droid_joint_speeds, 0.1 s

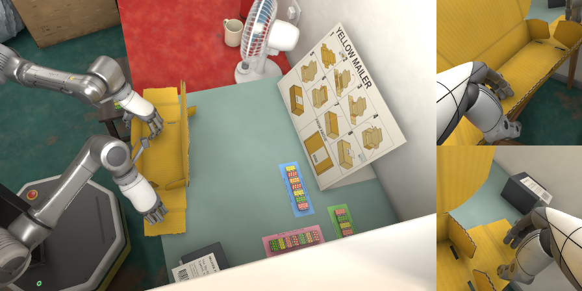R joints 1 8 -38 103 -29 -104 105, 457 -200 821, 8 6 -99, 32 -95 -3, 38, tips 14 23 134, 25 78 135, 7 78 135, -11 78 131. L joints 2 12 -35 107 16 -67 11, 467 55 802, -14 -13 -98, -86 51 6, 49, tips 14 -20 133, 25 -83 135, 7 -87 134, -11 -88 131. Torso joints 863. Base. Camera 499 -553 1823, 17 43 -89, 96 -29 4

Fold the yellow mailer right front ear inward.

[-0.01, 0.00, 0.00, 0.01, -0.01, 0.00, 0.00, 0.63, 0.000, 0.000, 0.000, 0.000, 0.000, 0.000, 0.000, 0.000, 0.000, 0.000, 0.000, 0.000, -0.01, 0.00, 0.00, 0.01, -0.01, 0.00, 0.00, 0.50, 0.000, 0.000, 0.000, 0.000, -0.015, -0.001, 0.000, 0.000, 0.000, 0.000, 0.000, 0.000, 0.000, 0.000, 0.000, 0.00]
